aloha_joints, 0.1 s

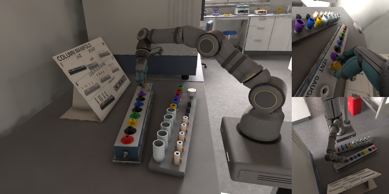R joints 25 48 -3 48 37 97 -110, 533 -128 94, 0 0 -100, 12 99 0, 21, tips 12 19 104, 21 53 106, 5 52 105. Torso joints 458. Base. Camera 333 674 431, 20 -87 -44, -98 -21 -4
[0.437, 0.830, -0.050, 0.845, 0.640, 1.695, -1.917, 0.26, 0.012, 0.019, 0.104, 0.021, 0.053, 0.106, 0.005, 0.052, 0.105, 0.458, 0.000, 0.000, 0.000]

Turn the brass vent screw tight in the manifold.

[0.378, 0.559, -0.156, 1.288, 0.755, 1.290, -1.647, 0.07, 0.014, 0.035, 0.100, 0.019, 0.042, 0.103, 0.005, 0.046, 0.103, 0.458, 0.000, 0.000, 0.000]
